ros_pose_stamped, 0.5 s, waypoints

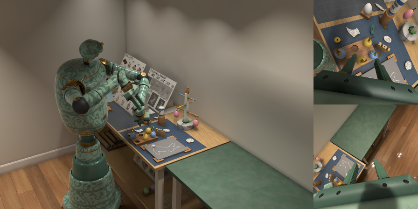R 486 -254 468, 61 -1 -80, -2 -100 -1, 46. L 402 110 143, 5 52 -85, 98 14 15, 53. Base. Camera 1007 -2051 1368, -21 88 -43, 97 23 0
right_pose: {position: {x: 0.4860, y: -0.2539, z: 0.4685}, orientation: {x: 0.947, y: -0.010, z: 0.320, w: 0.001}}
right_gripper: {position: 0.0457}
left_pose: {position: {x: 0.4015, y: 0.1100, z: 0.1432}, orientation: {x: -0.616, y: -0.740, z: -0.225, w: 0.152}}
left_gripper: {position: 0.0531}
base: {forward: 0.0000, left: 0.0000, turn_left: 0.000}

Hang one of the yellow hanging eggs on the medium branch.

right_pose: {position: {x: 0.4860, y: -0.2539, z: 0.4683}, orientation: {x: 0.947, y: -0.010, z: 0.320, w: 0.000}}
left_pose: {position: {x: 0.3906, y: 0.0625, z: 0.1204}, orientation: {x: -0.778, y: -0.545, z: -0.243, w: 0.196}}
